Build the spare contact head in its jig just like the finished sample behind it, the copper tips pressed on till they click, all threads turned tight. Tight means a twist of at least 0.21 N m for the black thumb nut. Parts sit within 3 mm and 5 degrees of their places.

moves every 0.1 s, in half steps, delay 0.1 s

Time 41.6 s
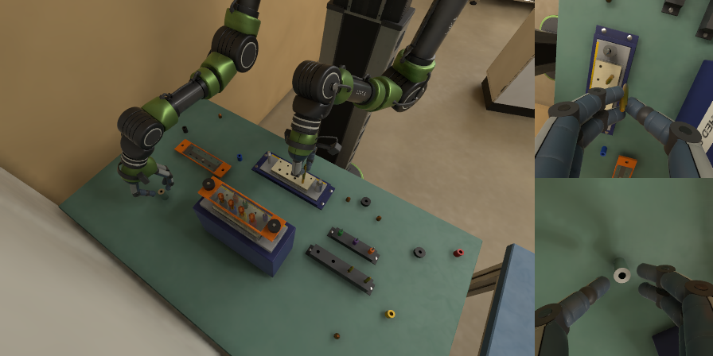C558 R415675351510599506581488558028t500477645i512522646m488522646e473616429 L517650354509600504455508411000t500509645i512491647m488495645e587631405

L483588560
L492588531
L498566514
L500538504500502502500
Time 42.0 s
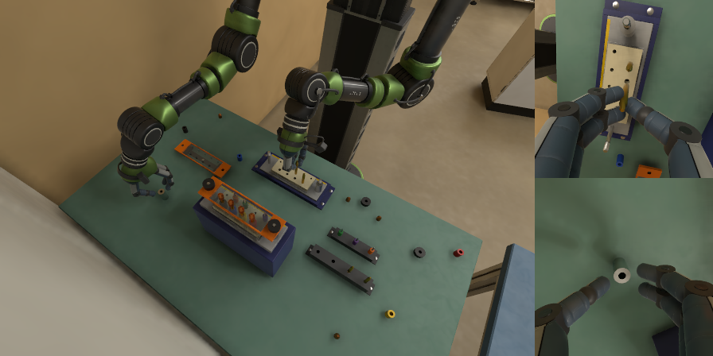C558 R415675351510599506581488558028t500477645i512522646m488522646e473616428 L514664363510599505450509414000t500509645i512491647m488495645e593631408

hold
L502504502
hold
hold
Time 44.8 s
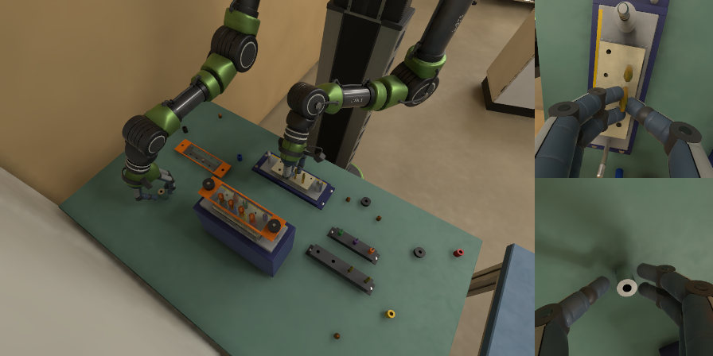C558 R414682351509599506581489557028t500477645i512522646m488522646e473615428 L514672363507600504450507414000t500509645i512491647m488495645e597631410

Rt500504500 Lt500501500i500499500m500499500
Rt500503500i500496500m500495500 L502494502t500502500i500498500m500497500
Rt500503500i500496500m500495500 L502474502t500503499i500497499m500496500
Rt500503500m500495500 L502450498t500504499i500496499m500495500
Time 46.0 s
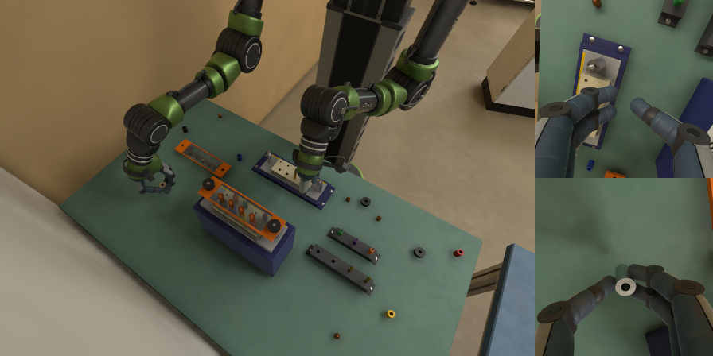C558 R422671353508599506579490560009t500485645i512512647m488511646e480621435 L524659339507600506464508407013t500516645i512485647m488486646e589631404

R631452549500488500500t500512495 L561516374498476498500
R633460550502488498500t500511496 L559516374498476498500
R633462550502488498500 L559516374498478498500
R635464550502486498500 L559518376498478500500
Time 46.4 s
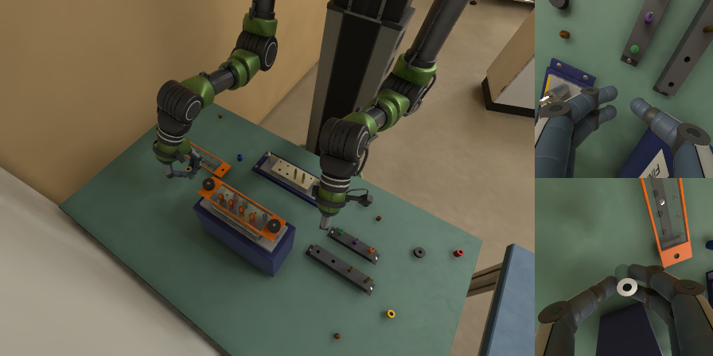C558 R441664360507600506575490565008t500486644i512512647m488511646e489626443 L533662321507600507475509404013t500516645i512485647m488485646e586630398

R635462550502486498500 L556526380498478500500
R635462550500486498500 L553534387498478500500
R635462550500488498500 L542542414498484498500
R635466550500488498500 L527548445498488498500
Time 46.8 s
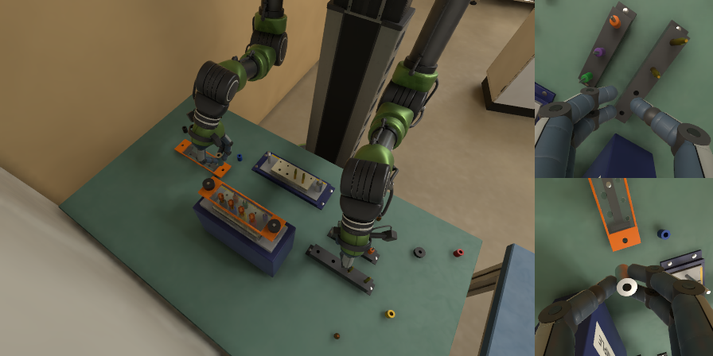C558 R463658368507599507570490570008t500486645i512512647m488511646e498630453 L542666301506599508488509401013t500516645i512485647m488485646e582628387

R633470550502488498500 L513550475
R629476549502486498500 L505546491
R610494543 L500532500
R583510534500492498500 L500516502
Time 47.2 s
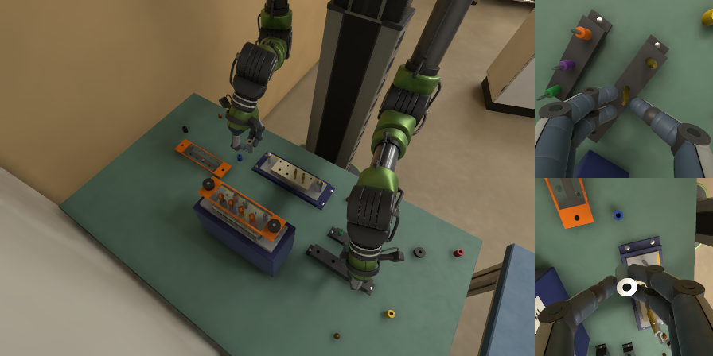C558 R485653375506599508565490575008t500486645i512512647m488511646e502631463 L546674293506599509493509401013t500516645i512485647m488485646e582627383

R550514520
hold
hold
hold
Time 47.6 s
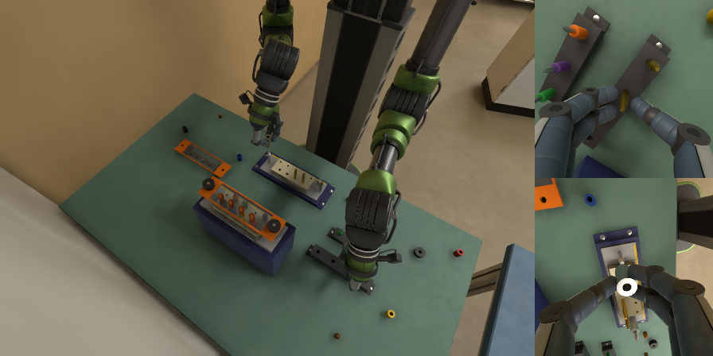C558 R495654379507599508562489577008t500486645i512512647m488511646e503631468 L546676293506599508493509401013t500516645i512485647m488485646e582627383

hold
hold
hold
R502508502502500502500
R502516502504498502500
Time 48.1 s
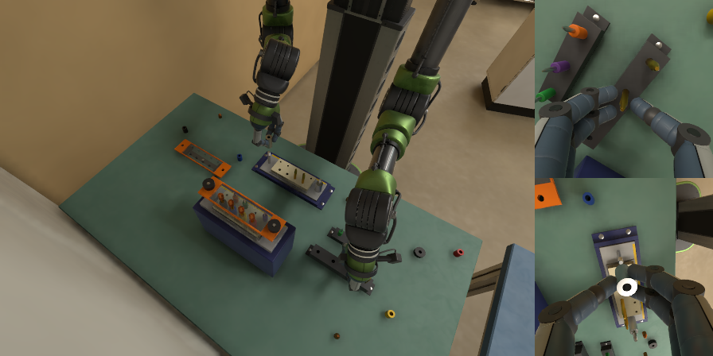C558 R496654379507599508562489577008t500486645i512512647m488511646e503631468 L546676293506599508493509401013t500516645i512485647m488485646e582627383

R502522502504498502500
R500524502
R500528502
R500528502
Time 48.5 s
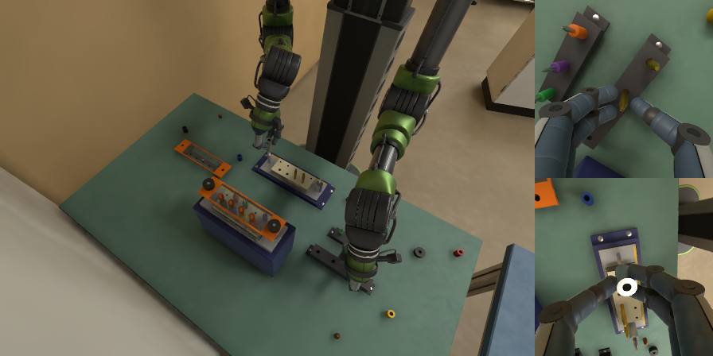C558 R496658379506599510562488578008t500486645i512512647m488511646e503631468 L545676293506599508493509401013t500516645i512485647m488485646e582627383

R500524502
R500518502
R500512502
hold
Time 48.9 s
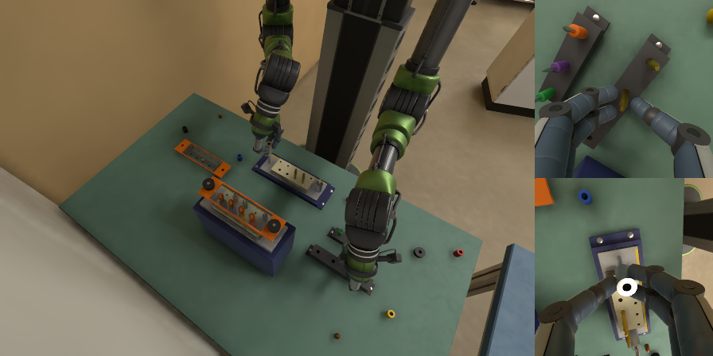C558 R496662379506599510562488578008t500486645i512512647m488511646e503631469 L545676293506599508493509401013t500516645i512485647m488485646e582627383

Ri500489495
hold
hold
hold
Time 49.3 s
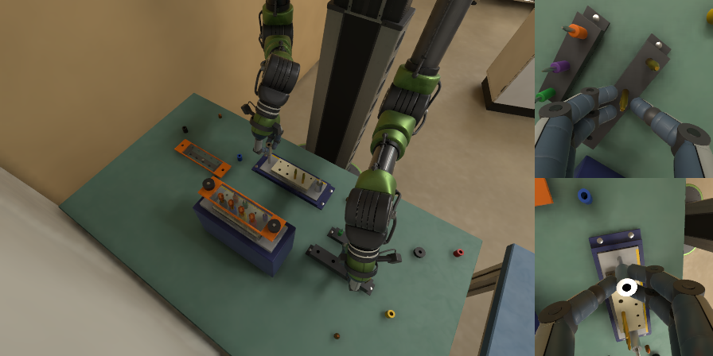C558 R496663379506599510562488578008t500486645i512512646m488511646e503631470 L545676293506599508493509401013t500516645i512485647m488485646e582627383

hold
R500498504
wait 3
R502512502
R502526502
R502538502
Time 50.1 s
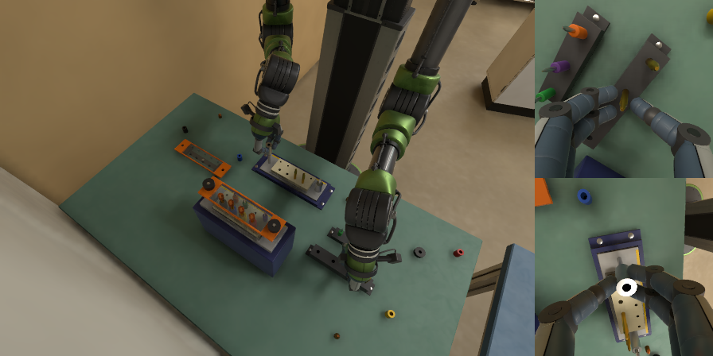C558 R496664379506599510562488578008t500486645i512512646m488511646e503631470 L545676293506599508493509401013t500516645i512485647m488485646e582627383

R500542502
R500544502
R500544502
R500542502
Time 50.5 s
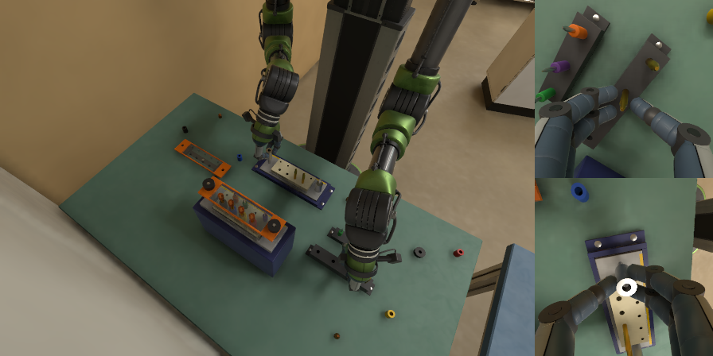C558 R496671379506599510562488578008t500486645i512512646m488511646e503631472 L545676293506599508493509401013t500516645i512485647m488485646e582627383

R500536504
R500524504
hold
hold
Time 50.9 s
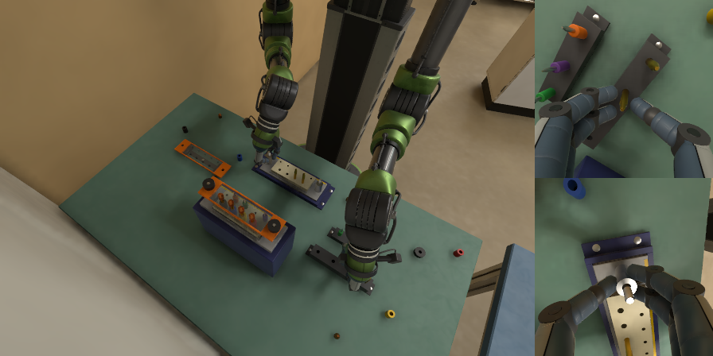C558 R496677379506599510562488578008t500486645i512512646m488511646e503631473 L545676293506599508493509401013t500516645i512485647m488485646e582627383

hold
hold
Rt500505498i500495498m500495498
R502498502t500501500i500499500m500499500 L498498502
Rt500499500i500501500m500502500
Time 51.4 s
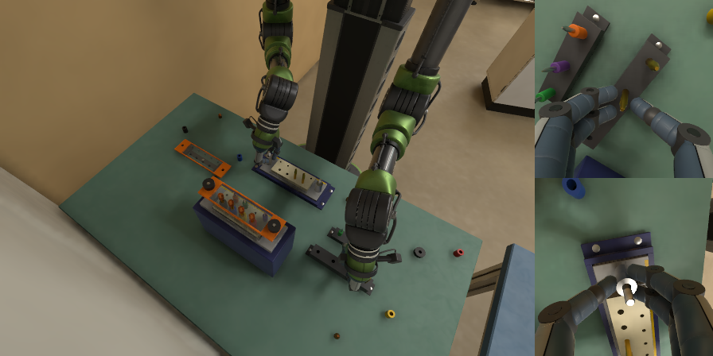C558 R496677380506599510562488578009t500485645i512512646m488511646e503631473 L545676293506599508493509401013t500516645i512485647m488485646e582627383

R500494502t500498500i500503500m500503500
R500474502t500497500i500504500m500504500
R498452502500504500500t500494500i500507500m500508500
R494426503500512500500t500494500m500508500
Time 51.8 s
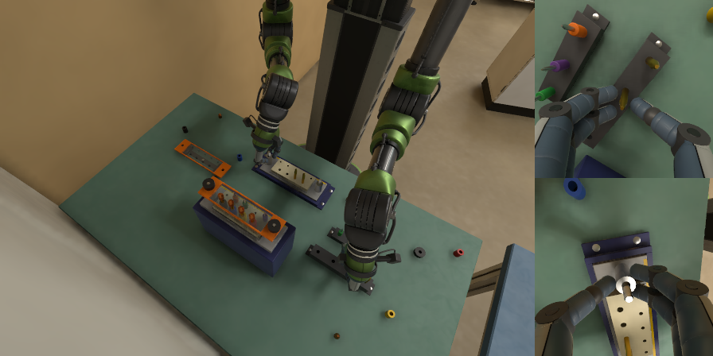C558 R496675380506599510562488578016t500482645i512516647m488514646e503631473 L545676293506599508493509401013t500516645i512485647m488485646e582627383

R483414506500524500500t500497500m500505500
R471430511500534500500
R458458515500540500500
R450490518500542500500
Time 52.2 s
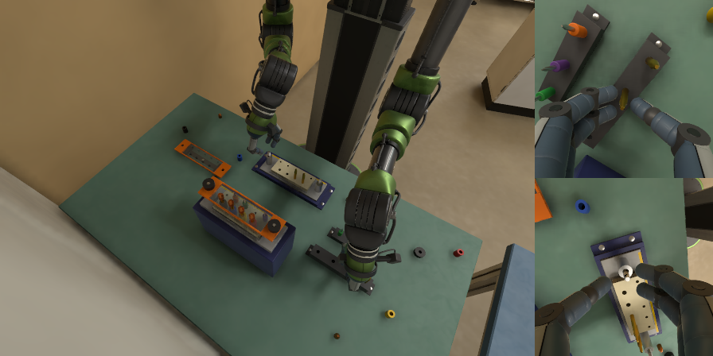C558 R492663380507599509572489569025t500478645i512521647m488520646e503631470 L545676293506599508493509401013t500516645i512485647m488485646e582627383

R445512520498544502500
R445526520500546502500
R445534520500546502500
R447538520498544502500
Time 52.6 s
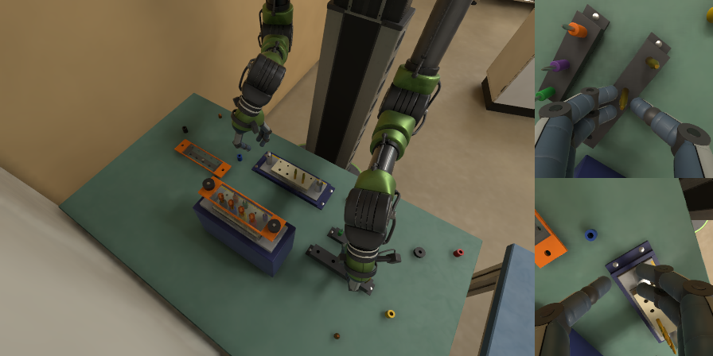C558 R484665383509599506587489548025t500478645i512521647m488520646e503631471 L545676293506599508493509401013t500516645i512485647m488485646e582627383

R447542520498544502500
R450544518498544502500
R452548517500542502500
R460550514500536502500
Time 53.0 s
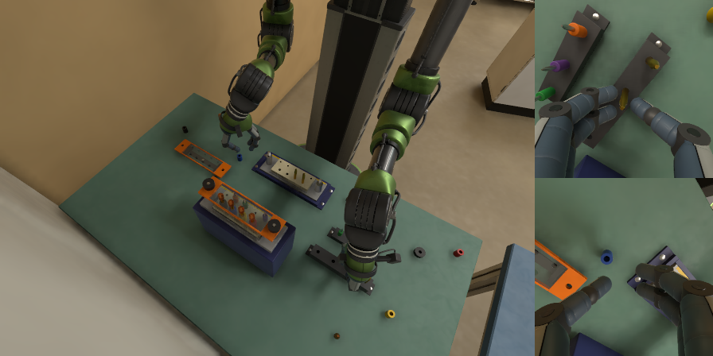C558 R475672386510599503596490525025t500478645i512521647m488520646e504631472 L545676293506599508493509401013t500516645i512485647m488485646e582627383

R473548511500528502500
R485534506
hold
R498504502498504500500
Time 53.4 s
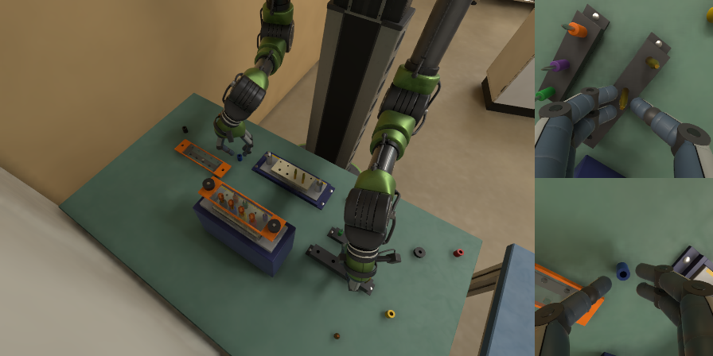C558 R470679387510600502599490510025t500478645i512521647m488520646e504631472 L545676293506599508493509401013t500516645i512485647m488485646e582627383

R500500502
hold
hold
L500500502500502502500t500496500i500505500m500505500
hold
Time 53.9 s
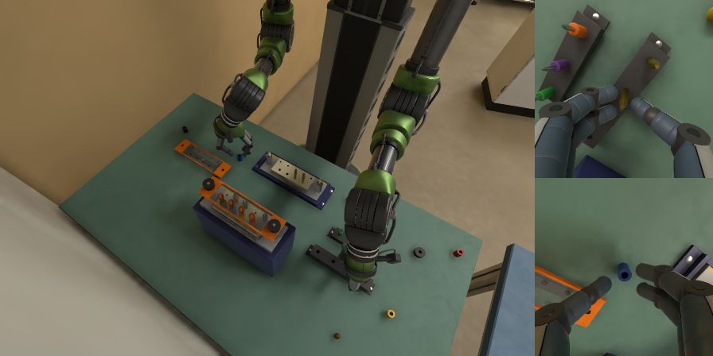C558 R470679387510600501599490509025t500478645i512521647m488520646e504631472 L545676293506599508493509401013t500516645i512485647m488485646e582627383

Lt500496500i500505500m500505500
L502500502t500496500i500505500m500505500
Lt500496500i500505500m500505500
Lt500496500i500505500m500505500
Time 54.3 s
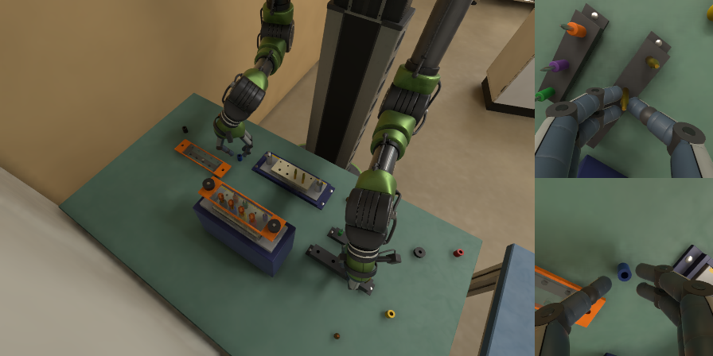C558 R470679387510600501599490509025t500478645i512521647m488520646e504631472 L545676293506600508492508401004t500511645i512490647m488491647e582627383

Lt500498499i500502499m500501499
Lt500496497i500505497m500502498
hold
Lt500495498i500507497m500503499
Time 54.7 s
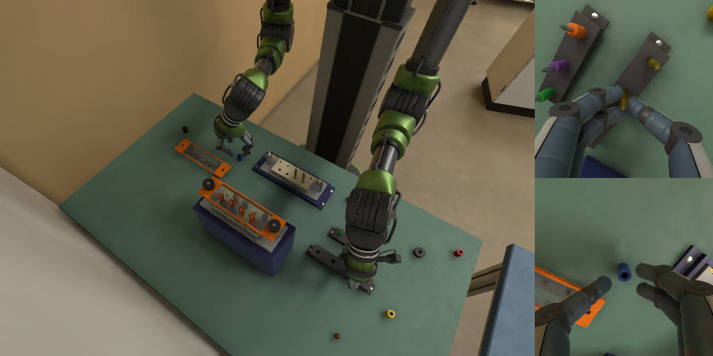C558 R470679387510600501599490509025t500478645i512521647m488520646e504631472 L545676293506600508492508401000t500509645i512491647m488495646e582627383

hold
hold
L500494502
L500488502
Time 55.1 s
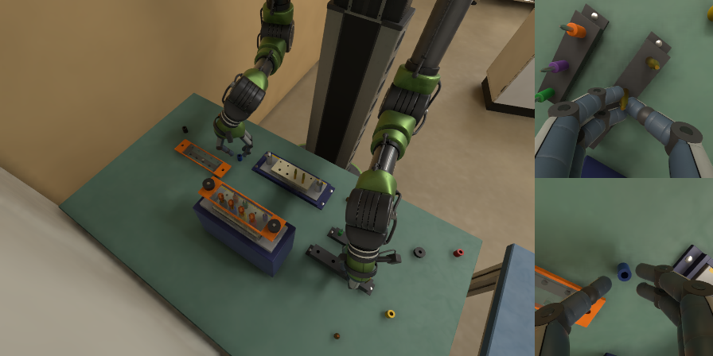C558 R470679387510600501599490509025t500478645i512521647m488520646e504631472 L545676293506600508492508401000t500509645i512491647m488497645e582627383

L500466502
L500442502
L500418502
L497404508
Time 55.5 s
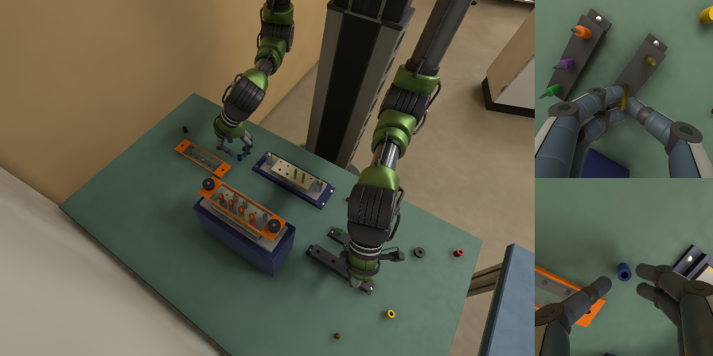C558 R470679387510600501599490509025t500478645i512521647m488520646e504631472 L545671293506600508492508401000t500509645i512491647m488497645e582627383

L484410532500506500500
L471426563500510500500
L455446593500516500500
L445460614500518498500
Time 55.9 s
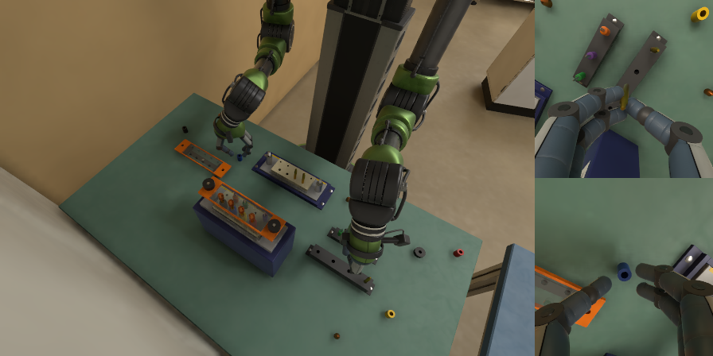C558 R470679387510600501599490509025t500478645i512521647m488520646e504631472 L542657299506600507488508401000t500509645i512491647m488497645e581627383

L439470624502520498500
L437476628502522500500
L437478628502522500500
L437480628502522500500
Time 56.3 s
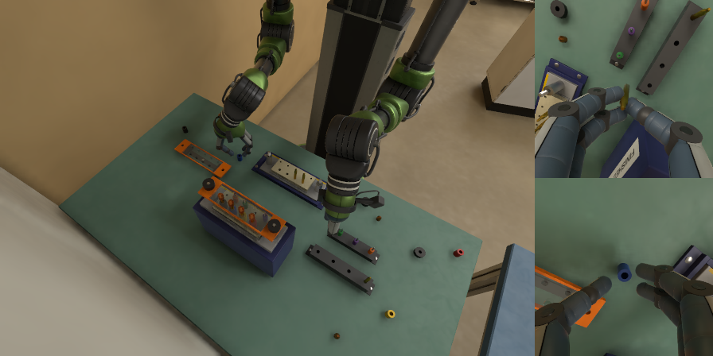C558 R470679387510600501599490509025t500478645i512521647m488520646e504631472 L532652319507600506477508403000t500509645i512491647m488497645e582629393

L437480628502522500500
L437482630502520500500
L437482630502520500500
L437486630502522500500
